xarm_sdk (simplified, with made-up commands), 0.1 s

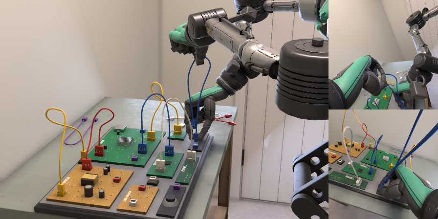R 397 50 62, 3 38 -92, 100 -5 2, 1, tips 15 34 124, 16 56 126, 7 44 63, -10 42 56, -22 42 51. L 403 49 256, 7 -51 -86, -55 69 -46, 0, tips 17 -40 107, 19 -52 108, 7 -44 67, -10 -41 60, -21 -40 54. Base. Camera 185 1162 514, 24 -91 -32, -97 -26 0
right.set_servo_cartesian([397.0, 50.0, 62.0, 179.0, -22.3, 87.6])
right.set_gripper_position(9)
right.move_thumb(14.9, 34.2, 124.3)
right.move_index(16.0, 56.0, 125.8)
right.move_middle(6.6, 44.3, 63.1)
right.move_ring(-9.8, 41.7, 56.2)
right.move_little(-22.1, 42.0, 51.2)
left.set_servo_cartesian([403.4, 48.8, 255.6, -151.8, -13.6, -148.7])
left.set_gripper_position(0)
left.move_thumb(17.3, -39.6, 106.8)
left.move_index(19.1, -52.1, 107.6)
left.move_middle(6.6, -44.2, 66.9)
left.move_ring(-9.9, -41.4, 59.6)
left.move_little(-21.3, -40.4, 54.0)
base.move(0.0, 0.0, 0.0)

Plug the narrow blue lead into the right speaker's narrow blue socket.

right.set_servo_cartesian([397.5, 49.1, 52.6, 179.0, -22.4, 87.6])
right.set_gripper_position(0)
right.move_thumb(15.9, 47.0, 120.5)
right.move_index(18.0, 43.2, 120.7)
right.move_middle(6.6, 45.3, 62.5)
right.move_ring(-9.8, 43.6, 55.3)
right.move_little(-21.8, 42.1, 51.0)
left.set_servo_cartesian([402.8, 47.7, 248.2, -151.9, -13.6, -148.7])
left.move_thumb(18.0, -43.8, 104.1)
left.move_index(20.1, -49.0, 105.9)
left.move_middle(6.6, -44.2, 67.2)
left.move_ring(-10.0, -41.3, 59.6)
left.move_little(-20.8, -40.4, 54.2)
base.move(-0.1, 0.0, 0.0)
